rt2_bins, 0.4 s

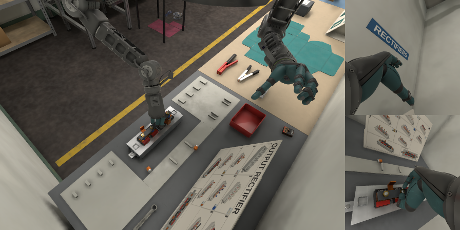R 310 -207 70, 1 -1 -100, 97 26 1, 7, tips 18 31 106, 18 64 108, 7 43 74, -10 40 66. L 460 93 445, 77 -61 -15, -50 -44 -75, 96, tips 15 12 123, 21 -106 124, 4 -106 125, -13 -107 122. Base. Camera 800 -137 805, -58 -2 -81, -7 100 3

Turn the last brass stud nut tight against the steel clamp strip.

0 127 128 127 128 128 101 235 128 128 128 128 128 128 128 128 128 128 128 128 128 128 128 128 128 128 0 128 128 128 128 128 128 128 128 128 128 128 128 128 128 128
